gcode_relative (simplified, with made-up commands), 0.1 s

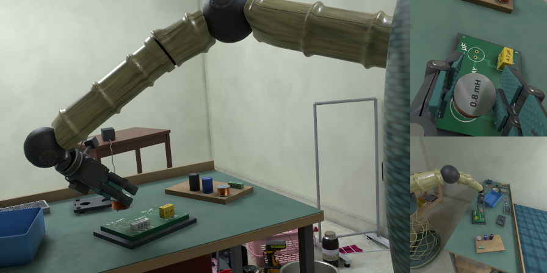R 857 -67 106, -10 -76 -64, -99 13 0, 46. Camera -1 696 421, 60 -78 -17, -80 -60 -8

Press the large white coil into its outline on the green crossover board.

G91 G1 X0.2 Y-0.3 Z-1.7 A0.0 B0.0 C0.0 S36.0
